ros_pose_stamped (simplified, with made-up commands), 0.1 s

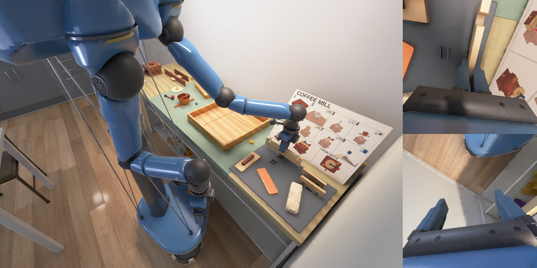R 269 -283 100, 0 0 -100, 0 100 0, 94. L 632 92 67, 0 0 -100, 71 71 0, 10. Base. Camera 344 -592 753, -14 73 -67, 99 15 -4
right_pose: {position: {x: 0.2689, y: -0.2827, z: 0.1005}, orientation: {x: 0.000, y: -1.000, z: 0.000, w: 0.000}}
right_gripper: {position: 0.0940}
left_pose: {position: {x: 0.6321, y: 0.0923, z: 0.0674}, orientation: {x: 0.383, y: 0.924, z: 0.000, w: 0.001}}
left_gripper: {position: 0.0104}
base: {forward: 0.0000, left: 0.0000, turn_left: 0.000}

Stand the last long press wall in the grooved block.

right_pose: {position: {x: 0.2684, y: -0.2826, z: 0.1008}, orientation: {x: 0.000, y: -1.000, z: 0.000, w: 0.000}}
left_pose: {position: {x: 0.6192, y: 0.1112, z: 0.0930}, orientation: {x: 0.383, y: 0.924, z: 0.000, w: 0.000}}
left_gripper: {position: 0.0004}
base: {forward: -0.0001, left: 0.0001, turn_left: 0.001}
